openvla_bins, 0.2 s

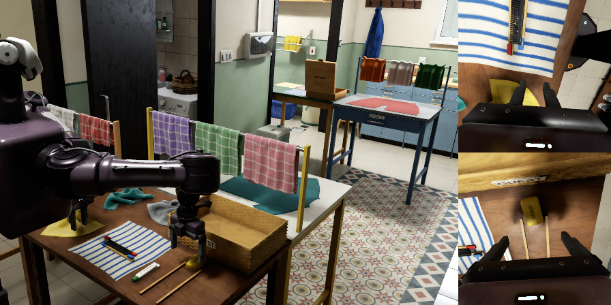R -135 320 1323, -4 94 34, 79 23 -56, 110. L -535 257 1460, -3 94 34, -54 27 -79, 35. Base. Camera 839, 3 -94 -34

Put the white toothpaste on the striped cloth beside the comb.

127 128 126 128 128 128 255 127 128 126 128 128 128 82 129 128 128
